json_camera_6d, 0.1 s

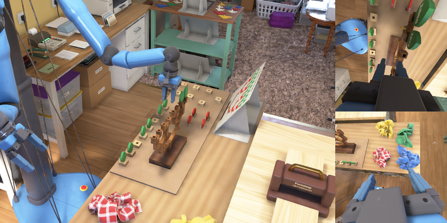R -451 159 1226, 60 70 39, -14 58 -80, 94. L 5 -60 1678, -5 84 54, 92 25 -30, 32. Base. Camera 1204, 3 -81 -59
{"right": {"position": [-0.451, 0.159, 1.226], "rotation": [0.787, -0.427, -0.445, -0.142, 0.577, -0.804], "gripper": 0.094}, "left": {"position": [0.005, -0.060, 1.678], "rotation": [0.389, -0.476, 0.789, 0.920, 0.250, -0.302], "gripper": 0.032}, "base": [0.000, 0.000, 0.000]}

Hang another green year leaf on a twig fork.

{"right": {"position": [-0.450, 0.159, 1.227], "rotation": [0.787, -0.427, -0.445, -0.142, 0.577, -0.804], "gripper": 0.094}, "left": {"position": [-0.026, -0.021, 1.675], "rotation": [0.389, -0.481, 0.786, 0.920, 0.251, -0.302], "gripper": 0.032}, "base": [0.000, 0.000, 0.000]}
